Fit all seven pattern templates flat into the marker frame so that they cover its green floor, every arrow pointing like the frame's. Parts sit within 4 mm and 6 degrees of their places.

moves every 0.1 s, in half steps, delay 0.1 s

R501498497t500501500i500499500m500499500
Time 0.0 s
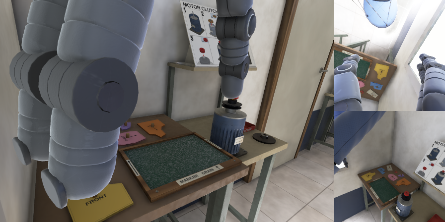C519 R506506282500600500438500422152t500408677i515590678m485590678e545384376

R497498499t500509500i500491500m500491500
R495498503500496500500t500512500i500488500m500488500
R484502520500490500500t500511499i500489499m500489499
R467506541500480500500t500508499i500490499m500490499
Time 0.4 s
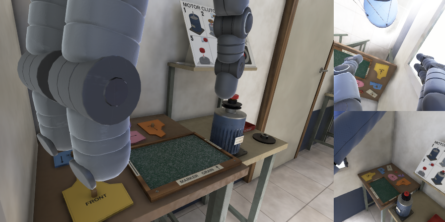C519 R505506283500600500439500421139t500418677i515580679m485580679e545385376

R449512565500470500500t500507500i500489500m500489500
R435516583501462502500t500506500i500488500m500488500e524508532
R428524595501456502500t500506500i500488500m500488500e521508529
R427528596501456502500t500507500i500488500m500488500e516514528
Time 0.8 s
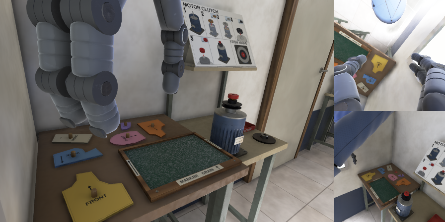C519 R494509298500600499460500409117t500427677i515566678m485566678e549387382

R426532594501456502500t500508500i500488500m500488500e508520523
R424536595501454502500t500508500i500488500m500488500e504520517
R425538597501454502500t500509500i500488500m500488500
R425542597502456503500t500509500i500488500m500488500
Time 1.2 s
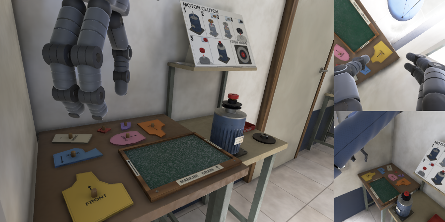C519 R478517318501600499492499400093t500436677i515552678m485552678e551390387

R425544597502456503500t500510500i500488500m500488500e488524503
R425548597502456503500t500510500i500488500m500488500e481524496
R425550597502454503500t500510500i500488500m500488500e476528492
R424552595502454503500t500512500i500488500m500488500e471532488
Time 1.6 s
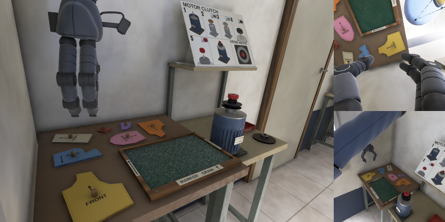C519 R462527340501600499524499403067t500448677i515538678m485538678e549394388

R424554595502456503500t500512500i500488500m500488500
R424556595502456503500t500512500i500488500m500488500
R424558595502456503500t500512500i500495500m500495500e459566489
R424558595502454503500t500512500i500495500m500495500e458588494
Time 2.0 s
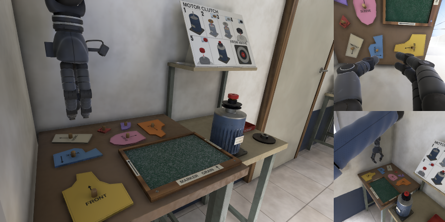C519 R446539361501600499555498416039t500462677i515524678m485524678e542402385

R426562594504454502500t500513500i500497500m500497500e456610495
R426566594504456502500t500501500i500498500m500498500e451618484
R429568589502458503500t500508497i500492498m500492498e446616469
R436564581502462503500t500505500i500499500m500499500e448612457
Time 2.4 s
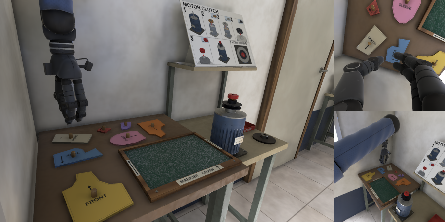C519 R429553382501600499579498439025t500473677i515520678m485520678e533422383

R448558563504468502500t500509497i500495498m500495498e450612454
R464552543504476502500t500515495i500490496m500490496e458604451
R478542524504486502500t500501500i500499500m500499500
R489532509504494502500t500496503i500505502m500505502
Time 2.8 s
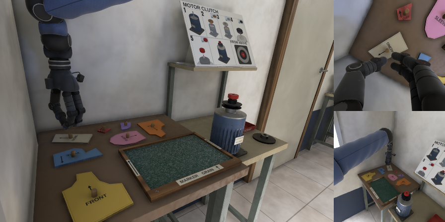C519 R419565395501600499590499457004t500486673i515512675m485512675e524443375

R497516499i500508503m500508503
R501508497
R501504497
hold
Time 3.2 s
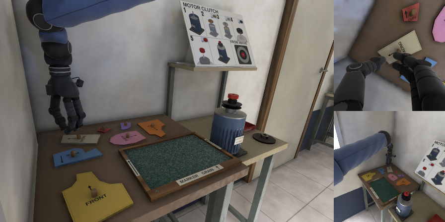C519 R418569396500600500591500458017t500480677i515519678m485519678e522448372

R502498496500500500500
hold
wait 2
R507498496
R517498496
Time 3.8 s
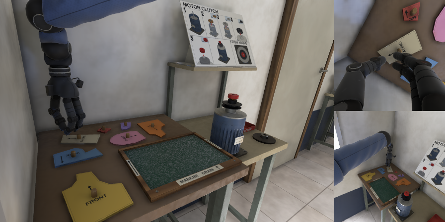C519 R418569396500600500591500458017t500479677i515519678m485519678e522448372

R531498496
R536498496
R531498496
R519498497
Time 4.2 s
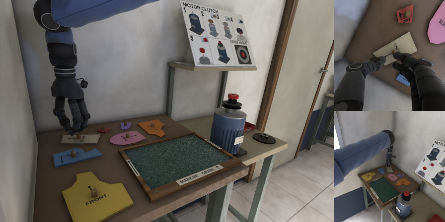C519 R423569396500600500591500458017t500479677i515519678m485519678e527445379

R509498496
hold
hold
hold
